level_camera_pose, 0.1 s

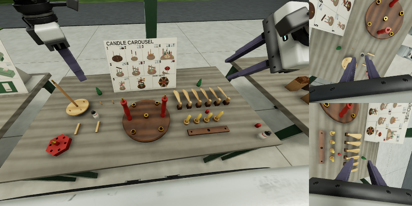R 269 206 319, -11 83 54, -6 -55 83, 50. L -284 243 332, 1 100 0, 59 0 -80, 32. Base. Head -6 52. Camera 499, 0 78 62, 100 0 0
R567552330489583554494445583050 L429561333501600500559500420032 B500500500 E500500

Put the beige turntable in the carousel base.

R567551330489583554494445583050 L414560335500600500559500420032
